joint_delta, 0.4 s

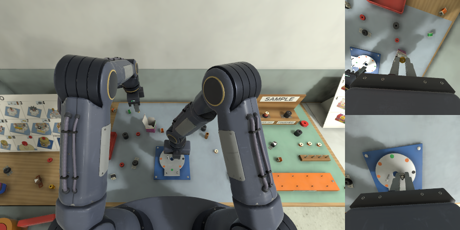R joints -33 58 -9 111 -28 23 57, 377 -18 845, 0 0 -100, -5 -100 0, 13. L joints -27 51 -35 78 8 58 99, 562 171 988, 0 0 -100, 98 18 0, 16. Torso joints 584. Base. Head 0 52. Camera 49 1 1591, 61 0 -79, 0 -100 0

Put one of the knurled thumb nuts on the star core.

R499517495496499486503495 L500500500500500500500492 B500500500
